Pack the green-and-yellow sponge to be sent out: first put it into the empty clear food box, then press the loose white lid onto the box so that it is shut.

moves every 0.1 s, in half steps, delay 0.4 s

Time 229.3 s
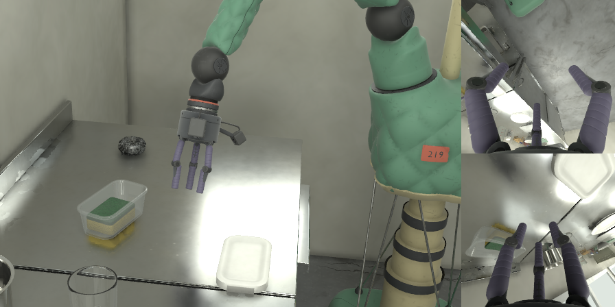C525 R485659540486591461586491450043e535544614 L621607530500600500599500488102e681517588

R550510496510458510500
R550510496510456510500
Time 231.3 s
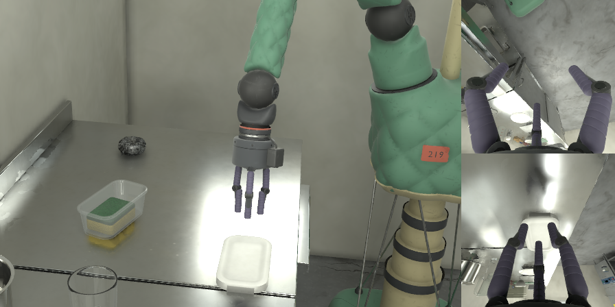C525 R515670535497597475592513538039e541545605 L621607530500600500599500488102e681517588

R504530502
R503518504
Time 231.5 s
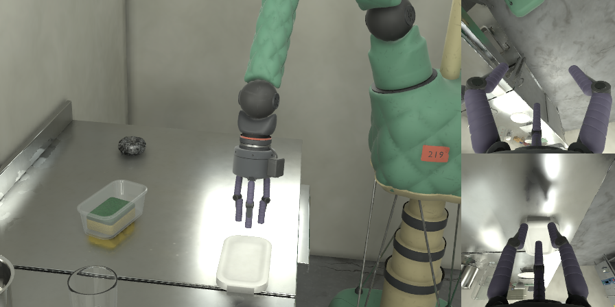C525 R516676534497597475592512538039e540548603 L621607530500600500599500488102e681517588

hold
R501500503500500500474
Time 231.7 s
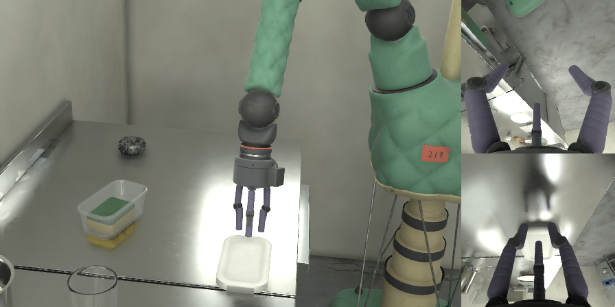C525 R516680534497597475592513538039e539552601 L621607530500600500599500488102e681517588

hold
R502500501500500500500
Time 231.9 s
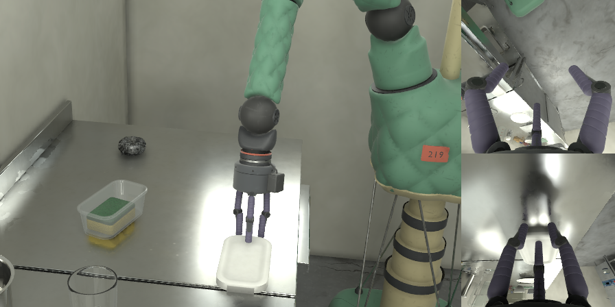C525 R516683534497597475592513538039e539554600 L621607530500600500599500488102e681517588

hold
hold
